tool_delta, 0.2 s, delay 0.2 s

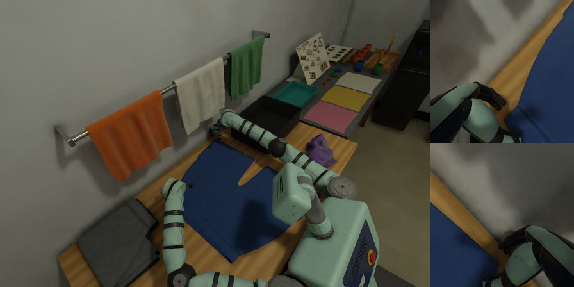R -69 830 946, 0 100 0, -74 0 67, 50, tips 13 8 105, 18 71 106, 4 71 105. L -272 826 538, 0 100 0, 74 0 -67, 50, tips 13 -8 105, 18 -71 106, 4 -71 105. Base. Camera 1644, -6 68 73, 100 9 0

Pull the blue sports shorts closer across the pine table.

R500498509500500500501t500500500i500500500m500500500 L500500508500500500501t500500500m500500500 B500500500
